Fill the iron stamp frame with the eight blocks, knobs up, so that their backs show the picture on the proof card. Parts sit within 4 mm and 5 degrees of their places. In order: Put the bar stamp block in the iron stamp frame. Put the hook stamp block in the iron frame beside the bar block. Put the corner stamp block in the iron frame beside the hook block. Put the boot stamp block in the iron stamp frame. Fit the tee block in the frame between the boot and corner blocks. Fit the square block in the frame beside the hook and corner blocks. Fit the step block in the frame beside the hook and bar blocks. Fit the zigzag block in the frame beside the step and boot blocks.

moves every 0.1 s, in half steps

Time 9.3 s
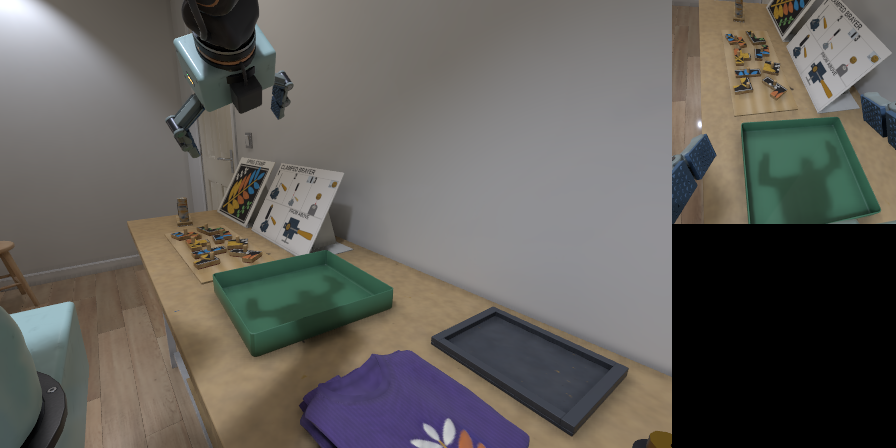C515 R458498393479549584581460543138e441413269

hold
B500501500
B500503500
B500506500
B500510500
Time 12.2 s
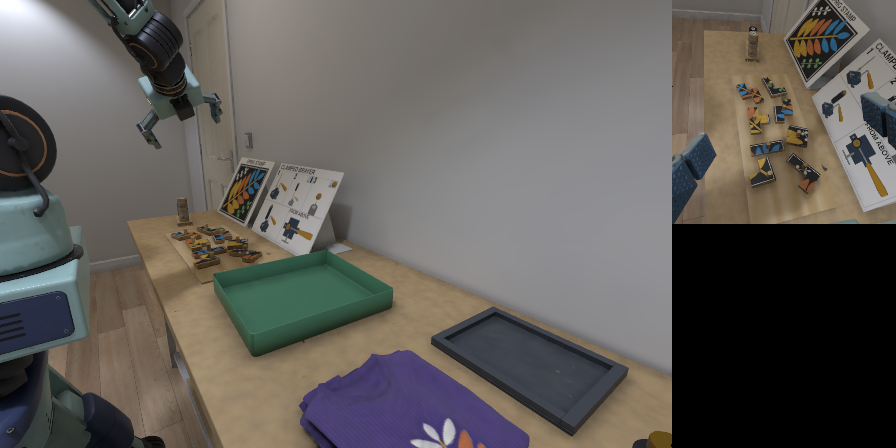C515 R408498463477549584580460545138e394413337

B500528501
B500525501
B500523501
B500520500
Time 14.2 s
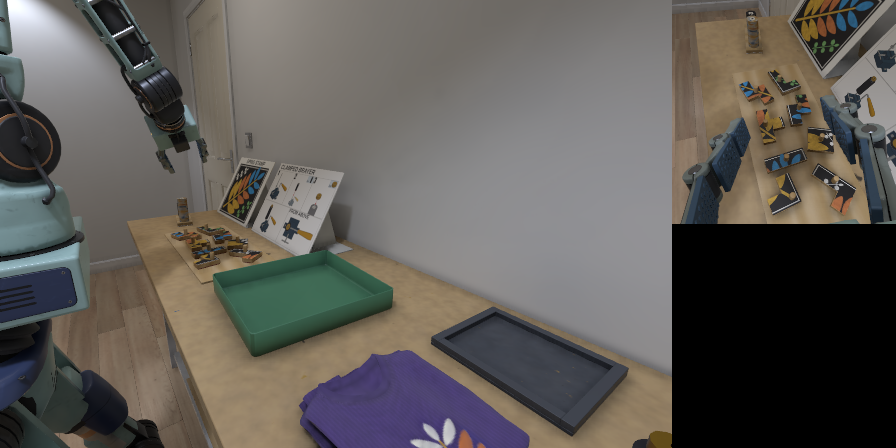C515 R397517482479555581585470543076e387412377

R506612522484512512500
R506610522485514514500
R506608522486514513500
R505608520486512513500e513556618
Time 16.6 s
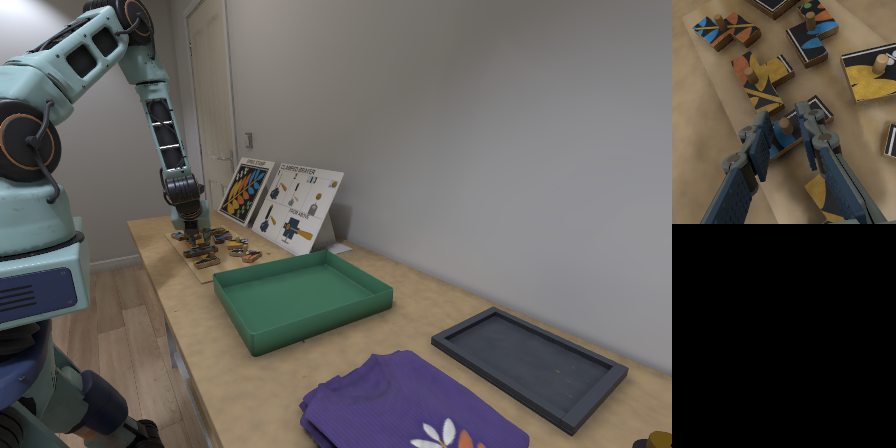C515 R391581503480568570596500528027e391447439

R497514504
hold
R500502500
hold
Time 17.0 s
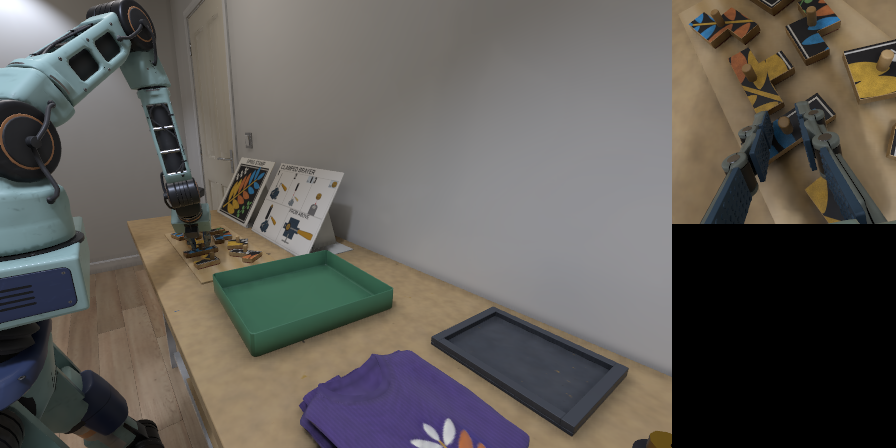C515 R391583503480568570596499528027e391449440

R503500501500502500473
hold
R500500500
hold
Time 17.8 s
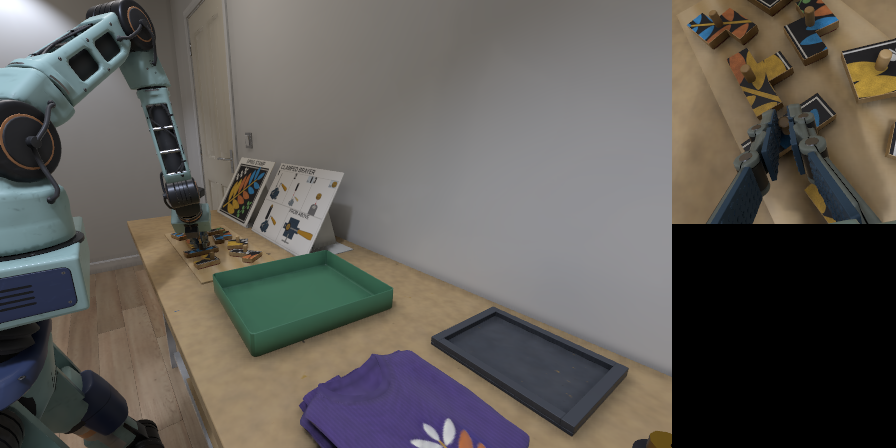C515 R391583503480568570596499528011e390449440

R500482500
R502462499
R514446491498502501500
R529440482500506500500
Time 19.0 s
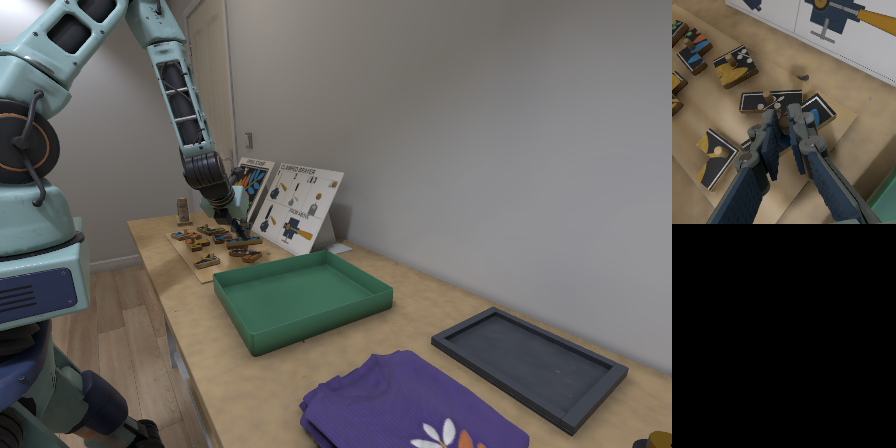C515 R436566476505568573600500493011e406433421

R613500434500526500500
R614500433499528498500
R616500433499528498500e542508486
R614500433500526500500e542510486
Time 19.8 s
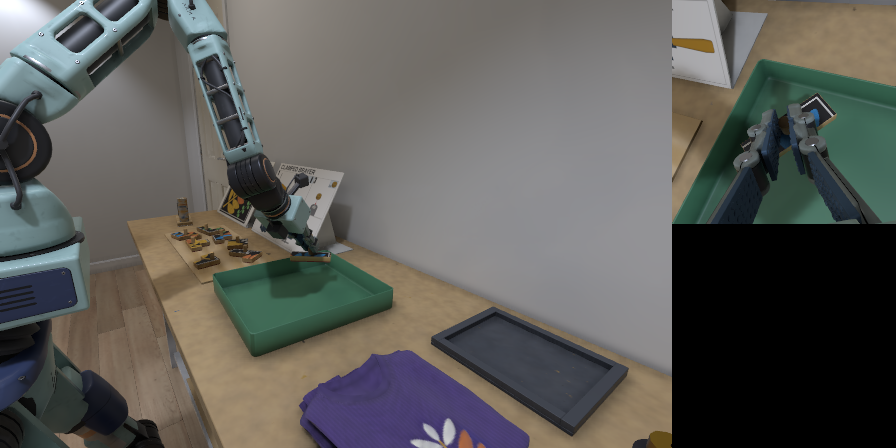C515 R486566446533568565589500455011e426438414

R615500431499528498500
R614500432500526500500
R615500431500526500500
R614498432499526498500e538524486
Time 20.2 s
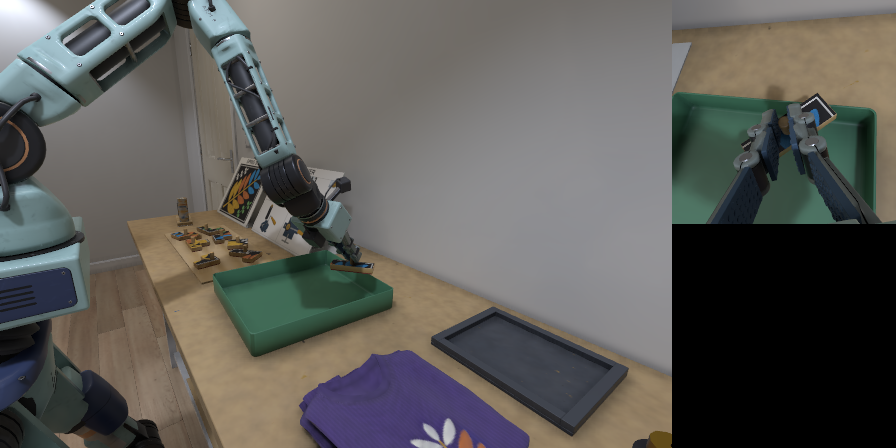C515 R511566431544569558579501439011e436442409

R614498432499528498500e537526489
R612500432499528498500e538526486
R614500429499528498500e540530481
R614498432499526498500e540532481
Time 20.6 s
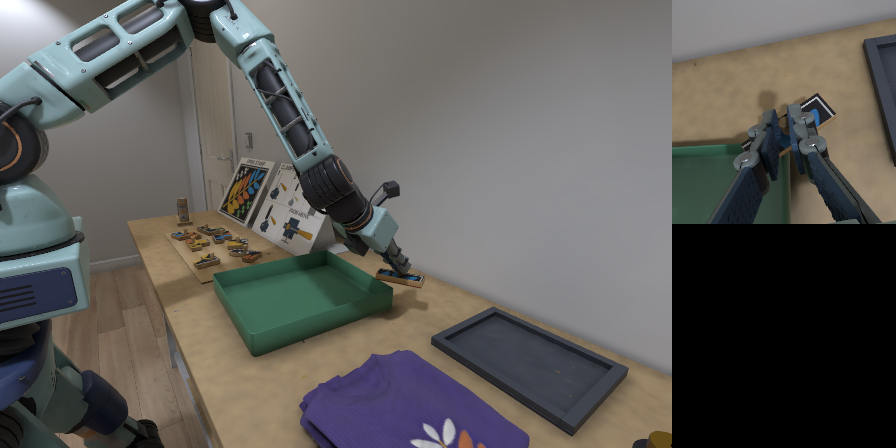C515 R533566417554569549567500426011e445448405

R614498432499526498500e540536481
R614500432499528498500
R612500432499528498500
R614498432499528498500
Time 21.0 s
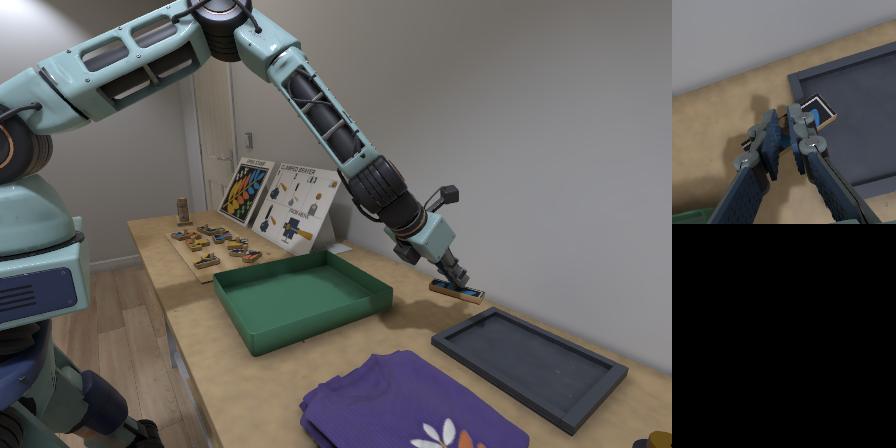C515 R560566400563569536550500413011e454456399

R615498431499526498500e541552474
R616498433499526498500e542562473
R614502433501528497500e541570471
R612506432501528497500e541582469
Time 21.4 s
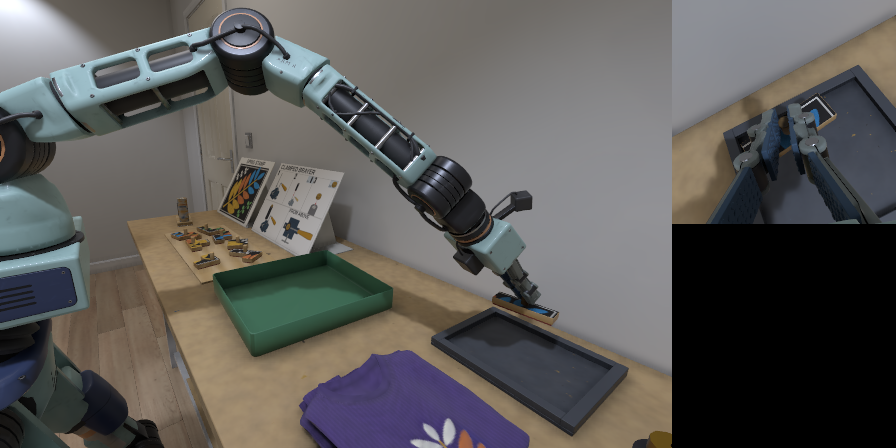C515 R585566385568569523531500405011e464470392

R598514441501522497500e536590469
R582520454498518496500
R555526471498514496500
R534530483
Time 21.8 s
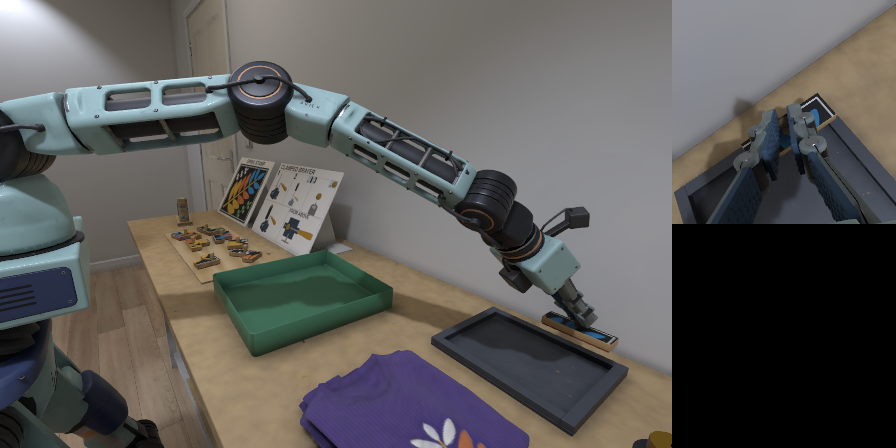C515 R599571376570569515521500402011e470488385

R517532494501504497500
R506530499
R501518502
R499506503
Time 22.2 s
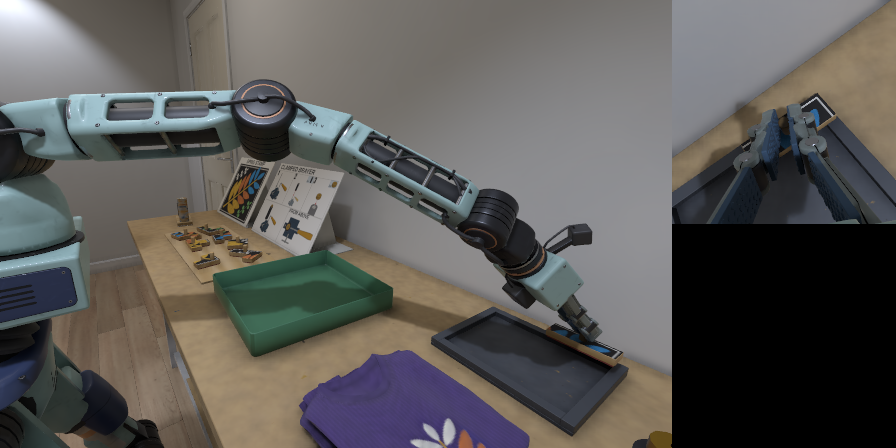C515 R601576375572568513519500402011e472495383

hold
hold
R495502504
R492502506500498500500
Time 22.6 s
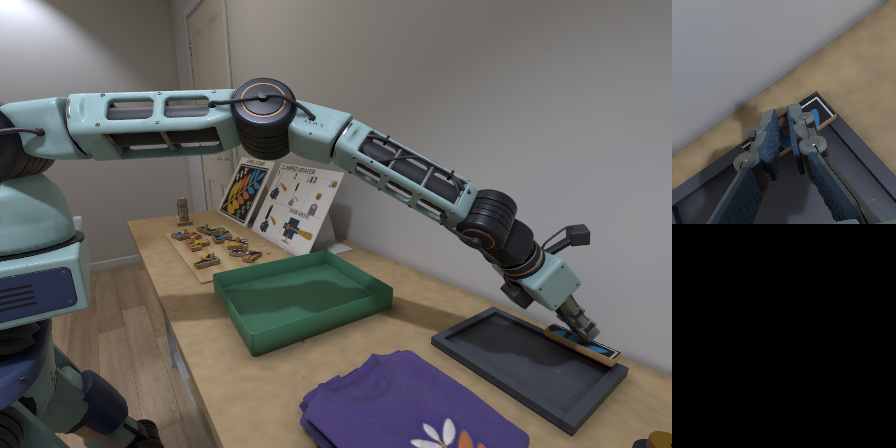C515 R601577375571569514519500402011e472494384

R491502509
R492504506
hold
hold
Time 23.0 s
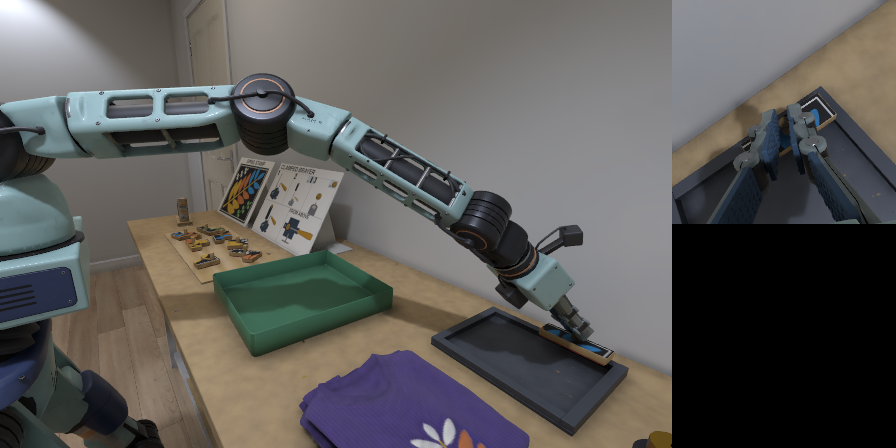C515 R600577377572568514520500402011e471493385

R498500501
hold
hold
hold
R502502499
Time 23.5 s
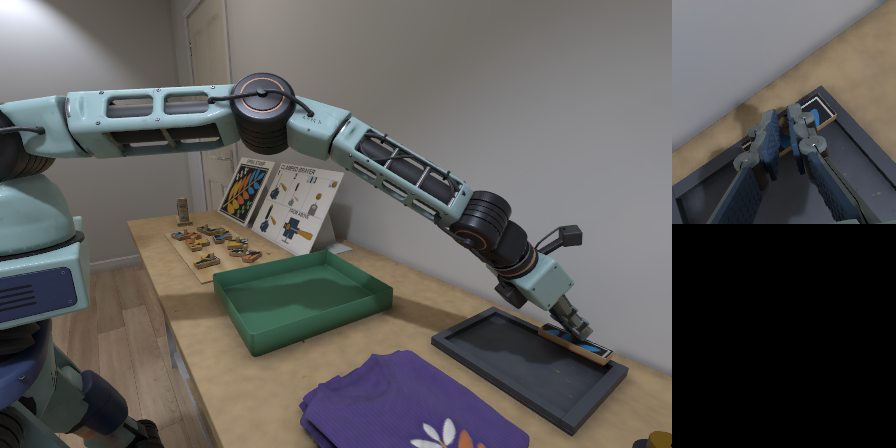C515 R599577377571568514520500402011e471493385

R502504499
R501508497
R500510500500498500500
R500512500
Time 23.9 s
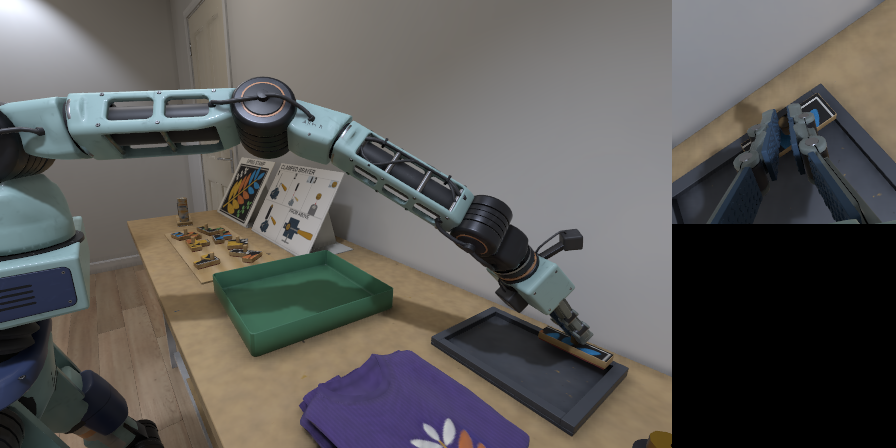C515 R600579377571569515520500402011e471494384

R500512500
R500510500
R502510499
R504510500
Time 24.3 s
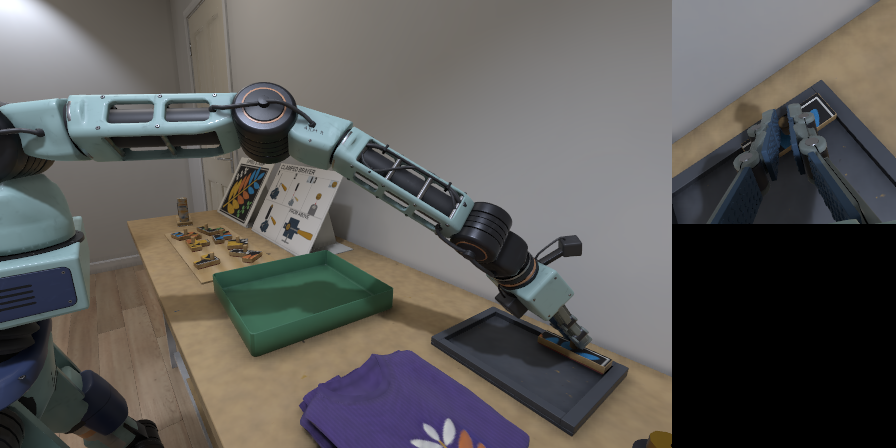C515 R600581377571569515521500402011e472496383

R504510498
R504508498
R502504499
hold
hold
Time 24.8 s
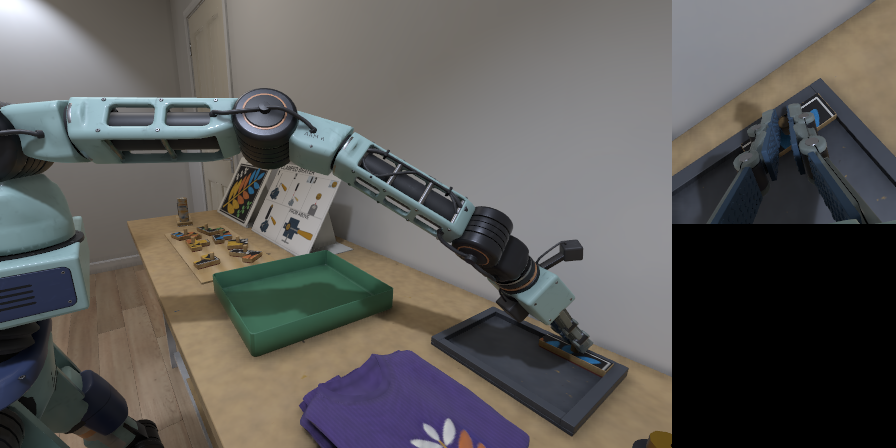C515 R600583376571569515520500402011e472498383

R500502500500500500513
hold
hold
hold
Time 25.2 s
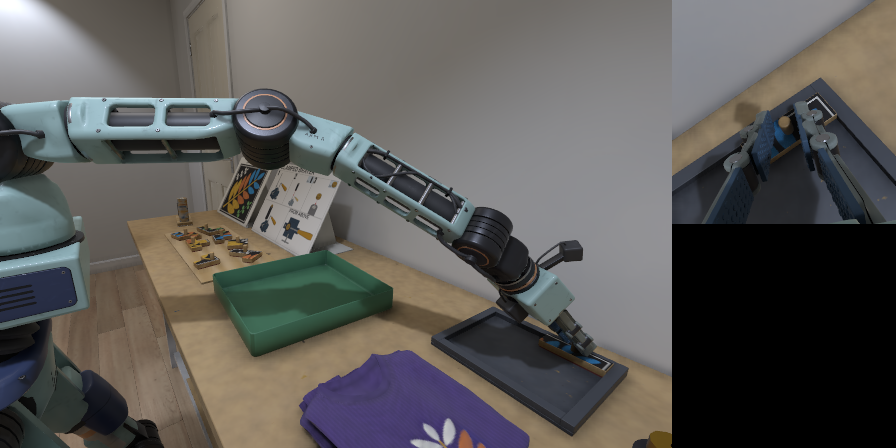C515 R600583376571569515520500402024e472498383

R500496500
R500482500
R497466504
R486452511500498500500
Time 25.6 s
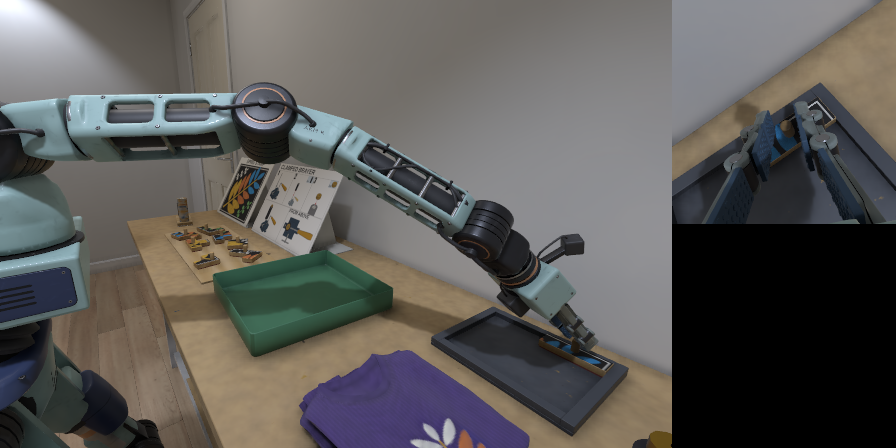C515 R600581376571569515520500402024e472495383

R468452522500494500520e485432529
R443458539500488500500e475414536
R419472553498482501500e469408537
R403484567499478503500e462410536
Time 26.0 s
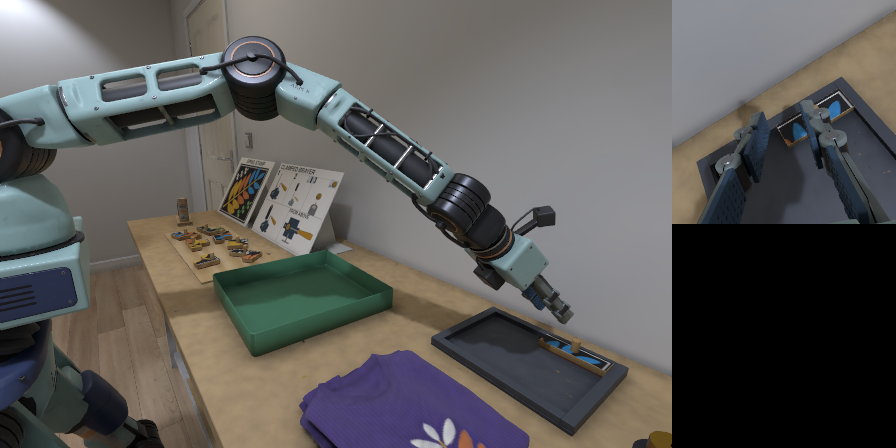C515 R589570384571568520528499404041e467477390

R394492574499476503500e460422537
R391498573499476503500e458434538
R389502574501476502500e458444536
R391502573501476502500e458450533
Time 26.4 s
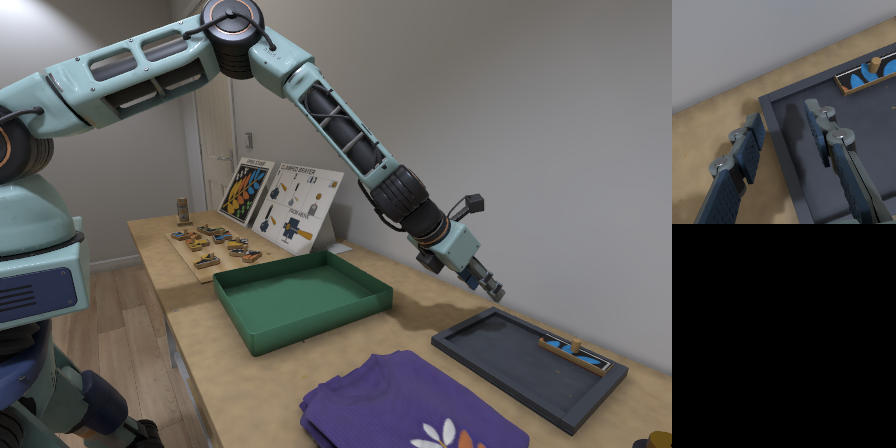C515 R566569399566568531544499410044e458462399

R392502575499474503500e460456533
R392502575499474503500e459460531
R391504573501476502500e460466528
R391504573502476504500e459468526
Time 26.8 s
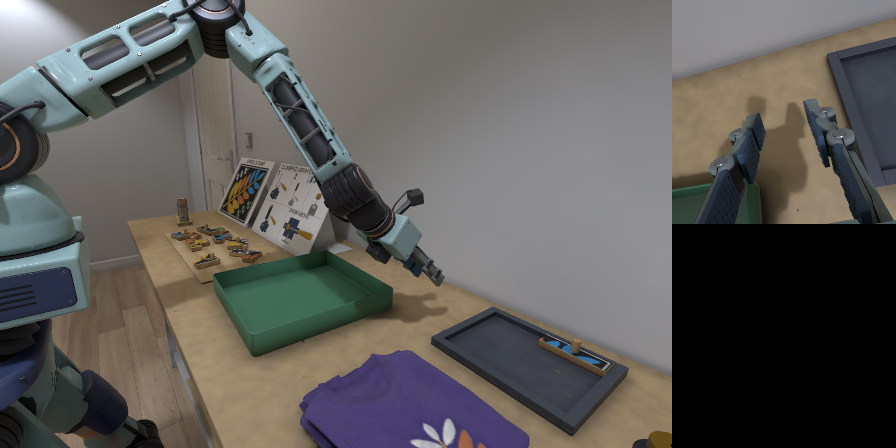C515 R543569415560568542559498419044e448453406

R393502572501474502500
R391502573501474502500
R393502572499476503500
R394502571499476503500
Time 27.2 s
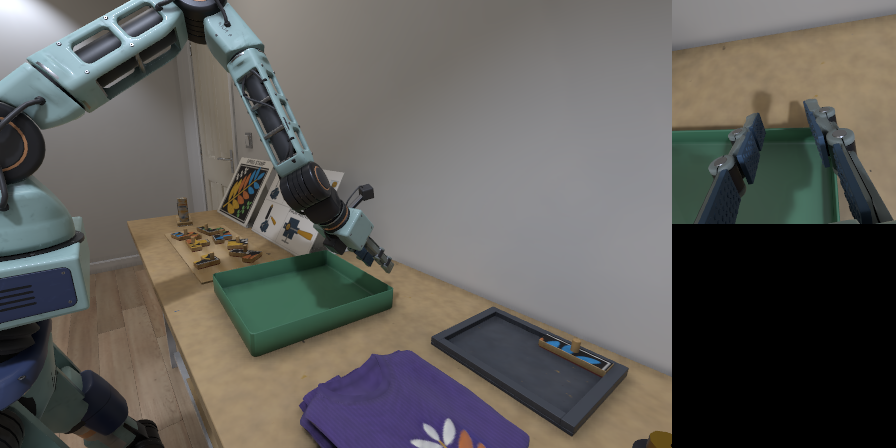C515 R522569429552568551571499429044e439446411

R393502572501476502500e457480525
R391500573501474502500e456482528
R393500572501476502500
R393500572501476502500
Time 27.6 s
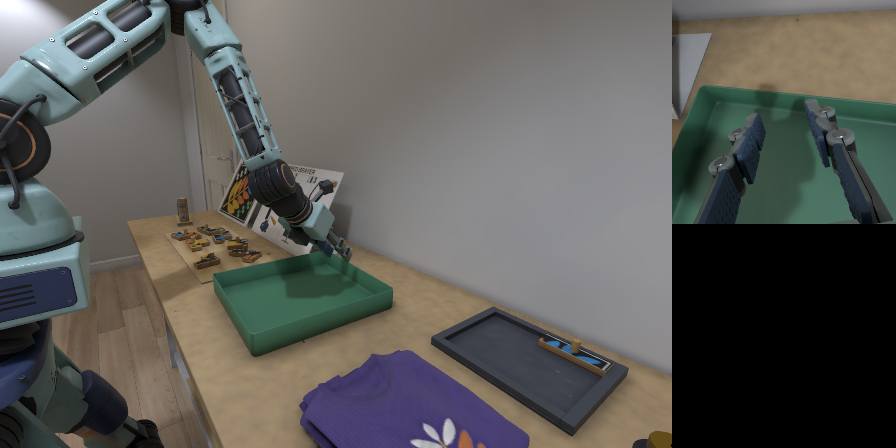C515 R499569444542569559582499443044e430442417

R390502571501476502500
R394500569500476500500
R394500569500476500500
R394500571501476502500
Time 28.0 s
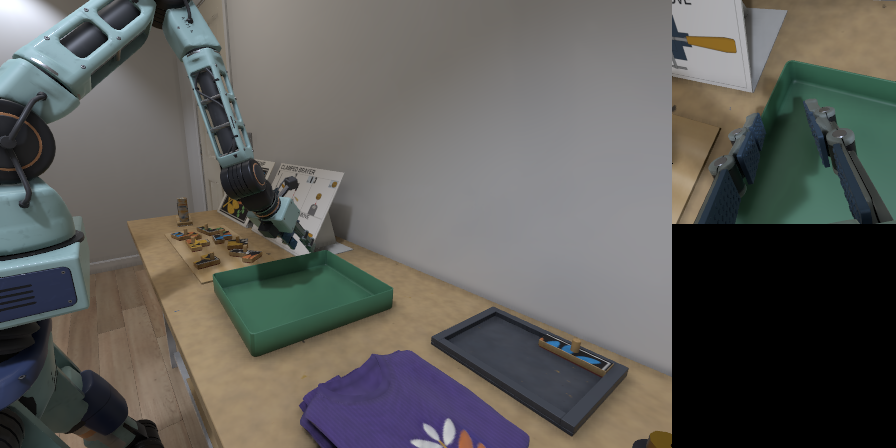C515 R473569462530569566591499459044e420439421

R393502572501476502500
R394502569500476500500e448494521
R395500567500476500500e447496519
R392502570500476500500e451498519
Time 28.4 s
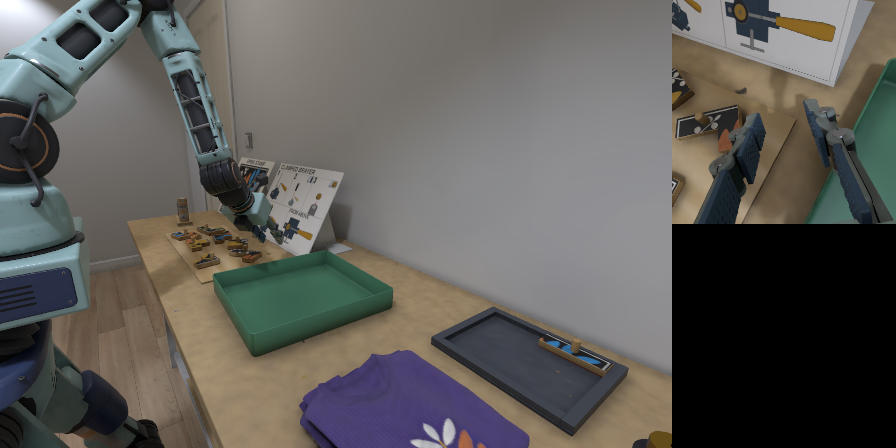C515 R450569477518569570597499476044e408438426

R401508566498478501500e459502520
R414514557499480503500e466510521
R431516545501484502500e475514521
R454516529502490499500
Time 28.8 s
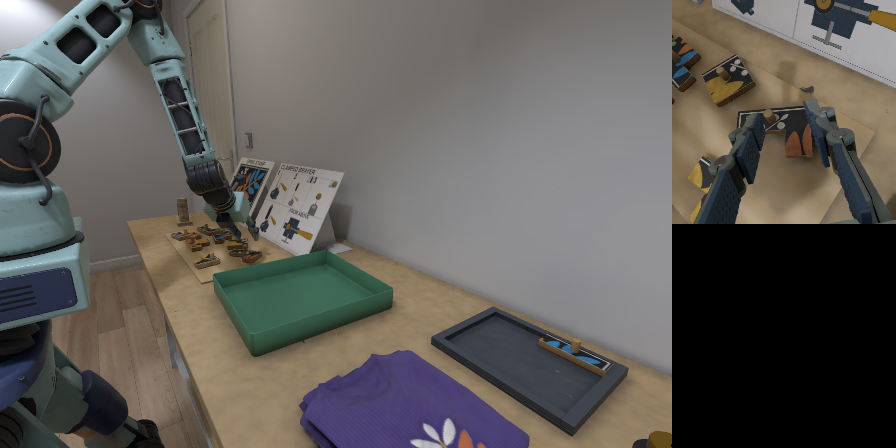C515 R431572490507569572600500490044e400439430

R475514517500494500500
R488508508
hold
hold
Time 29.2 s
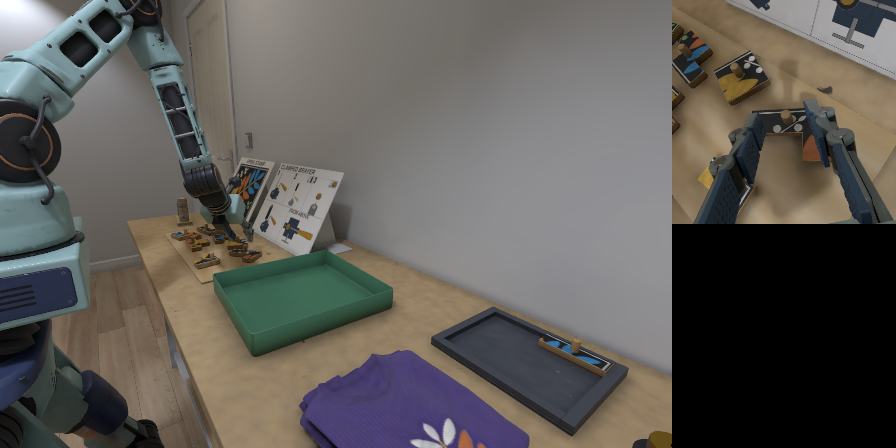C515 R427574492505569572600499493044e399441432

hold
R503516514500500500492
R503532530501498502483
R503536530
